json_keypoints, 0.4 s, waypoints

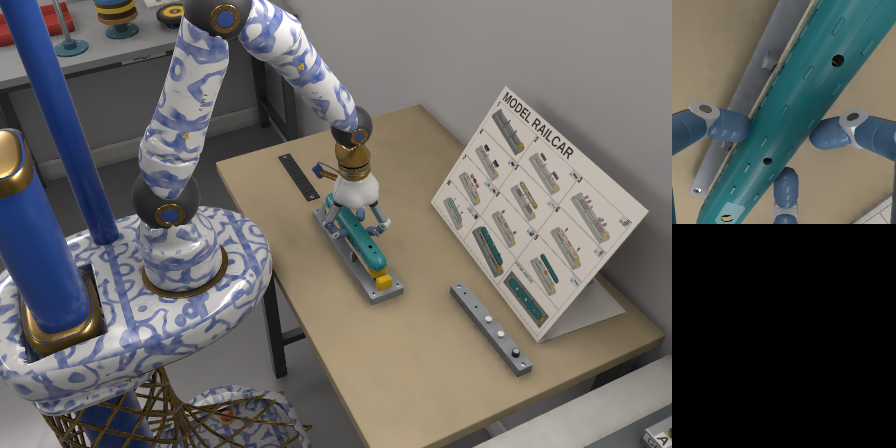R 407 -25 62, 5 0 -100, 100 -1 5, 41, tips 0 -33 134, 22 14 132, -22 14 132. Base. Camera -10 -893 950, 29 68 -67, 91 -42 -3
{"arm": {"points": [401.8, -25.4, 181.8, 376.8, -25.1, 60.5, 437.9, -25.6, 63.3], "thumb": [0.0, -32.9, 133.7], "index": [22.1, 14.5, 131.8], "middle": [-22.1, 14.5, 131.7]}, "base": [0.0, 0.0, 0.000]}

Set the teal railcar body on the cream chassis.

{"arm": {"points": [401.5, -25.5, 175.3, 383.9, -25.1, 54.3, 430.5, -25.4, 56.5], "thumb": [0.0, -27.5, 131.8], "index": [19.6, 10.9, 129.9], "middle": [-19.5, 10.9, 129.8]}, "base": [0.0, -0.2, 0.000]}
